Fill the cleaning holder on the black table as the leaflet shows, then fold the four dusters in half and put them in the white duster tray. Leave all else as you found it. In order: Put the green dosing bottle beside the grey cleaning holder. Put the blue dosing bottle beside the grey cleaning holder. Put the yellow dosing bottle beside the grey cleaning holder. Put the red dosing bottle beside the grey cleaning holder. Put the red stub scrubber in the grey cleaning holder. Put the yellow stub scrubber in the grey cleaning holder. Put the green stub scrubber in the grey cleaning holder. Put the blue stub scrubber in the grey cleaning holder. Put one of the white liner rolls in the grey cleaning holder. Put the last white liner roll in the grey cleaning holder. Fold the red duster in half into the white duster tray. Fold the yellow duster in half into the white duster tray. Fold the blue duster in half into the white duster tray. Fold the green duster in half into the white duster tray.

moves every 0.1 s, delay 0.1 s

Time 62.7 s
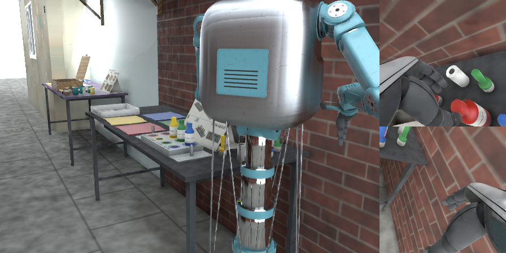C512 R648582586500600500540500592096t515488623i521606624m504606625e635528491 L593581688500600500461500408052t515487625i521419625m504420626e519545631

L500510500
L500512500
L500514500e496499503
L500515500e496499504
L499514500e498500502
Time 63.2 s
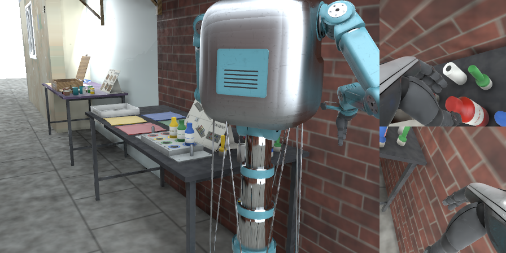C512 R648582586500600500540500592096t515488623i521606624m504606625e635528491 L592587687500600500461500408052t515487625i521419625m504420626e518545631

L500513499e497499502
L500511499e498499503
L500507500
hold
L500501500
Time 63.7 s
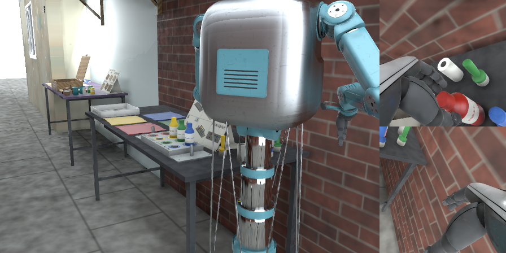C512 R648582586500600500540500592096t515488623i521606624m504606625e635528491 L592593687500600500461500408052t515487625i521419625m504420626e517544632

hold
hold
Lt500496500i500503500m500504500
Lt500494500i500505500m500506500
Li500505500
Lt500495500i500505500m500506500
